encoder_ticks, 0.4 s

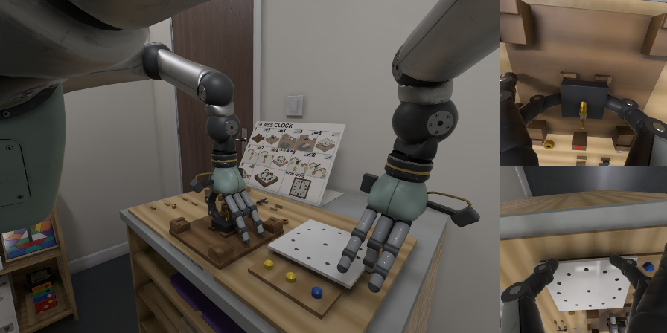R joints 116 58 -125 101 -70 17 -48, 519 -349 62, 0 14 -99, -100 0 0, 72, tips 0 -46 145, 23 103 129, 0 44 147, -23 103 129. L joints 106 6 -110 106 -68 10 100, 431 -34 38, 0 -2 -100, -1 100 -2, 53, tips 0 36 133, 23 -91 138, 0 -34 133, -23 -91 138. Torso joints 706. Base. Camera 93 -452 303, 69 69 -22, 71 -71 0
3366,2706,629,3198,1256,2236,1502,72,0,-46,145,23,103,129,0,44,147,-23,103,129,3249,2113,802,3253,1278,2159,3187,53,0,36,133,23,-91,138,0,-34,133,-23,-91,138,706,0,0,2048

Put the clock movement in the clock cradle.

3366,2706,629,3197,1256,2236,1502,72,0,-45,145,23,103,128,0,45,146,-23,103,128,3248,2117,803,3257,1281,2159,3181,51,0,35,133,23,-91,138,0,-34,134,-23,-91,138,706,0,0,2048
